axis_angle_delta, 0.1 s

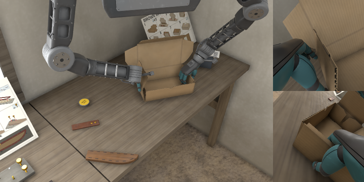R 196 -305 16, -1 0 -100, -23 97 0, 4, tips 17 40 122, 20 60 124, 4 58 124, -12 56 120. L 187 -8 80, 22 -19 -96, -97 -6 -22, 68, tips 15 12 123, 15 -98 126, 6 -44 74, -10 -40 66. Base. Camera -913 240 966, 74 -17 -65, -21 -98 1

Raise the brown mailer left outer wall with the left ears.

right position: -0.1 0.2 -0.6; rotation: -0.64 -0.76 0.14 0.3; gripper: 0.0; thumb: 0.0 1.6 -0.7; index: 0.0 -0.9 -0.3; middle: 0.0 -0.3 -0.1; ring: 0.0 0.0 0.0
left position: 0.0 0.1 0.0; rotation: 0.29 0.33 -0.90 0.1; gripper: 7.2; thumb: 0.0 0.0 0.0; index: 0.2 -0.8 -0.2; middle: -0.1 -0.2 1.7; ring: 0.0 0.2 0.9
